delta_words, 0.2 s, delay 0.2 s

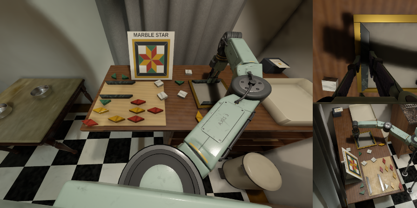R 371 459 575, 0 100 0, 4 0 -100, 21. Base. Camera 1302, 0 79 61, 100 0 0

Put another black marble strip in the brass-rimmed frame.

R down 1 away 1 tipaway 0 open 15
